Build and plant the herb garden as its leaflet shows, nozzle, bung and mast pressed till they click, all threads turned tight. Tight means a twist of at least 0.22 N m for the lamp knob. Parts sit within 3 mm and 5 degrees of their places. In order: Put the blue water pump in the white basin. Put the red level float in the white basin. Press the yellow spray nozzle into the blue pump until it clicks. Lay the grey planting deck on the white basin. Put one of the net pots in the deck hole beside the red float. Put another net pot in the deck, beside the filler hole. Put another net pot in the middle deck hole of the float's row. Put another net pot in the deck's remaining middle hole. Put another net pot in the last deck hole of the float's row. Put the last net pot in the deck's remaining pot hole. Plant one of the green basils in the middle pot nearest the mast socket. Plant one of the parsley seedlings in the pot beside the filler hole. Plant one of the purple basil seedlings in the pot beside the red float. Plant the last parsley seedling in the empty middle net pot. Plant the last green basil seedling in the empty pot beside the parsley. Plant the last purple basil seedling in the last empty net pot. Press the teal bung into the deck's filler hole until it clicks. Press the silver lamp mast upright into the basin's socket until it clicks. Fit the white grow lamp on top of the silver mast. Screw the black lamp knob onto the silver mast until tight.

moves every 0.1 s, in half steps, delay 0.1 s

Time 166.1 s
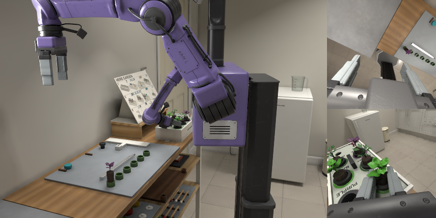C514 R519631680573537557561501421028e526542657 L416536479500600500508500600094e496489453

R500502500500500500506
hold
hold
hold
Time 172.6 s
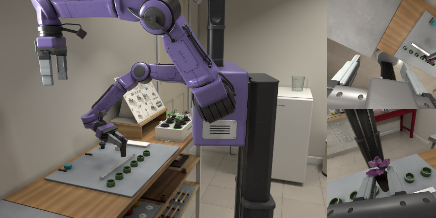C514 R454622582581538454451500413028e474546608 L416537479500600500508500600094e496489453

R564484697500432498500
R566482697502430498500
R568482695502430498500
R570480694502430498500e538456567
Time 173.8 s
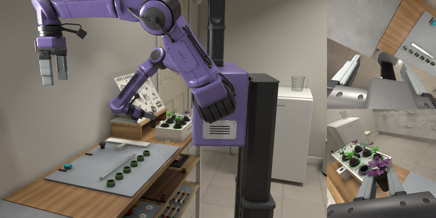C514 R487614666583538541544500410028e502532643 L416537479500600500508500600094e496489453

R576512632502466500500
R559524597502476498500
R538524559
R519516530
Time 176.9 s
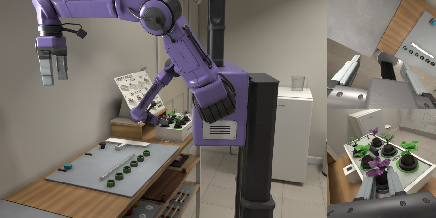C514 R500631688573538557561501421028e513545652 L416536479500600500508500600094e496489453

R500500500500500500505
hold
hold
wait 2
R480490484
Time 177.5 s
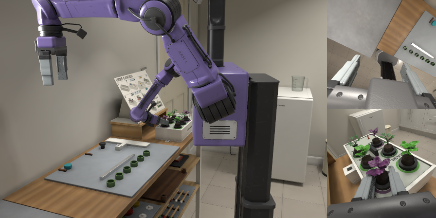C514 R500631688573538557561501421033e513545652 L416536479500600500508500600094e496489453

R461480469
R439470451
R426462441498500502500
R415458427496492504500e455470468
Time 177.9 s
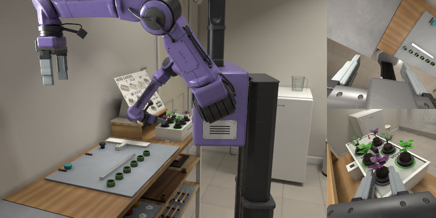C514 R493628683573538557561501421033e507542649 L416536480500600500508500600094e496489453

R404458418493480507500e461468469
R391474404489462511500e463472469
R377490391483448514500e459480466
R366508380477436516500e461490467
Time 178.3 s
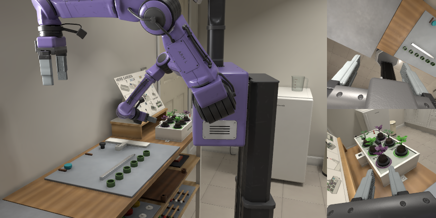C514 R478623670562544565572501431033e501538644 L416536480500600500508500600094e496489453

R360518374473428517519e465498471
R356522371467418517500e472508478
R353524369463412515500e476512482
R353526367459408512500e483520490
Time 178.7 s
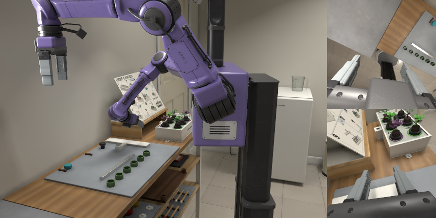C514 R459625653535557575591500458052e497538641 L416537479500600500508500600094e496489453

R353524363456404506500
R353524361456402502500
R354524357455400496500
R356524355457400492500e478528482
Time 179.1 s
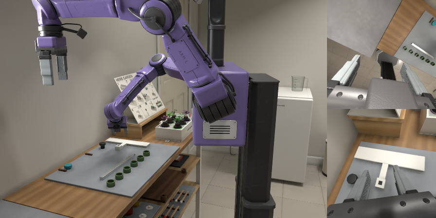C514 R435629630494575566599498512052e492541637 L416536479500600500508500600094e496489453

R360522354459400488500e474532476
R362522354460402484500e464534463
R366520354464406479500e455536448
R366520356468412477500e445542429
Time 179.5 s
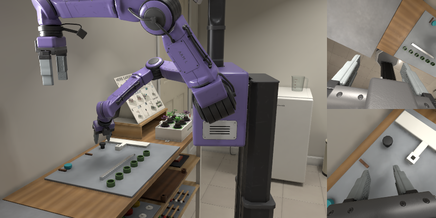C514 R414633609474588540581497558052e487546632 L416536480500600500508500600094e496490453

R370520355472418476500e437552407 Le500498498
R373524359478426478500e435562381
R379530365482436480500e438572355
R401538389487452485500e453576358
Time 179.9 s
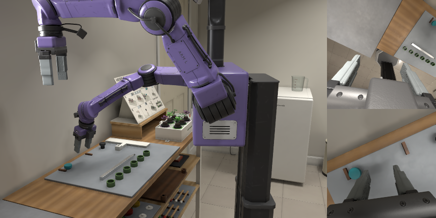C514 R394636588475595518552497585052e477554616 L416536479500600500508500600094e496489453

R428544418491466491500e468568372
R460536454
hold
R493510495
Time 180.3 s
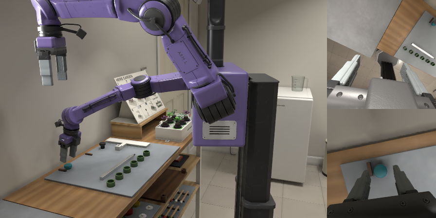C514 R385642577477597511539499592052e473562599 L416537479500600500508500600094e496489453

hold
hold
R498502500500500500500
hold
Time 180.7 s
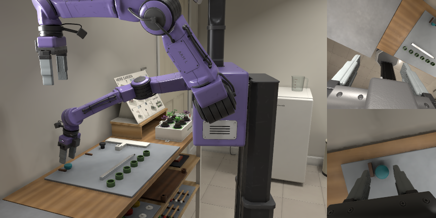C514 R385642577476597511539499592052e473563599 L416537479500600500508500600094e496489453

hold
hold
R500512502
R500524500498500500500
R500536500
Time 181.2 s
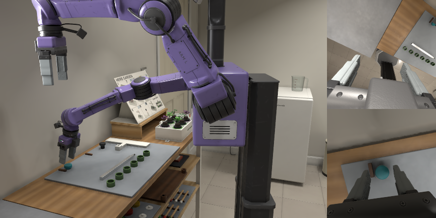C514 R385643577477597511539499592052e473564598 L416536479500600500508500600094e496489453

R500538500498500502500
R500530500
hold
hold
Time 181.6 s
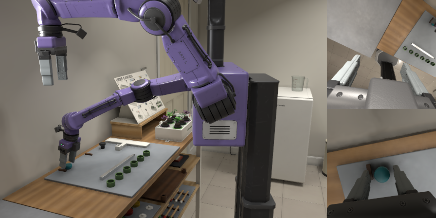C514 R385648577476597510539500592052e473566596 L416537479500600500508500600094e496489453

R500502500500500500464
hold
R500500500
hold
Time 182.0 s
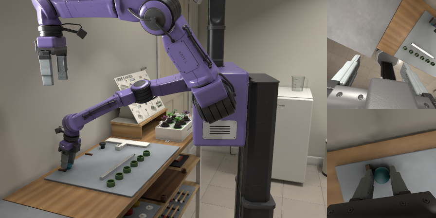C514 R385649577476597510539500592033e473567596 L416537479500600500508500600094e496489453

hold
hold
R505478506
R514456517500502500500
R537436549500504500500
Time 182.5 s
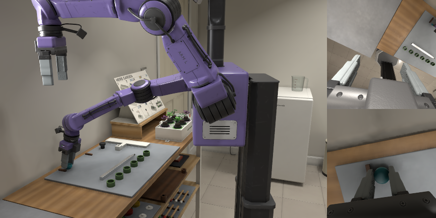C514 R385646577476596510539500592033e473565598 L416537479500600500508500600094e496489453

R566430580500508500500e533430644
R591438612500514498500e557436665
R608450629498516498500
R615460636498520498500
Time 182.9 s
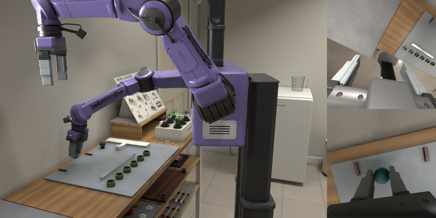C514 R396637591476596512544500590033e479555621 L416537479500600500508500600094e496489453

R617466638498522498500
R617470638500524498500
R617472638500524498500e617480612
R617472640500526498500
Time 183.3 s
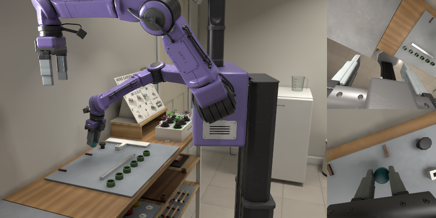C514 R413632611477596514553501585033e495549641 L416537479500600500508500600094e496489453

R617474642500528498500
R617472642500528498500
R617472640500530498500
R617472640500530498500
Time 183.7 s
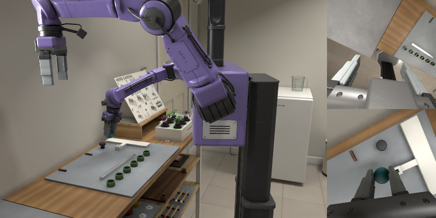C514 R430628633479596516565501576033e516548653 L416536480500600500508500600094e496489453

R617472640500532498500
R617474640500532498500
R617474640500532498500
R617474640500532498500
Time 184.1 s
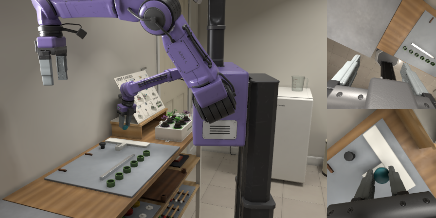C514 R448623653482597519576501565033e538551659 L416537479500600500508500600094e496489453

R617472642502532498500
R617472642502532498500
R617472642502532498500e605524484
R617472642500530498500e594522479
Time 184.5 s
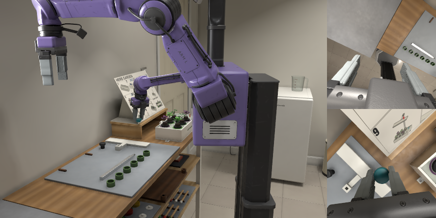C514 R463620671485597522584501554033e552555658 L416536479500600500508500600094e496489453

R619472642500530498500
R619470642500530500500
R619472640502530500500
R617472642502528500500
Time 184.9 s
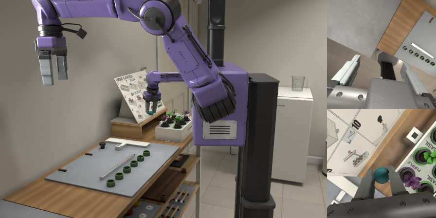C514 R482615695489597523592501538033e567559654 L416536480500600500508500600094e496489453

R617472640502526498500
R617472640500526498500
R617472640500524500500
R617474640502522500500
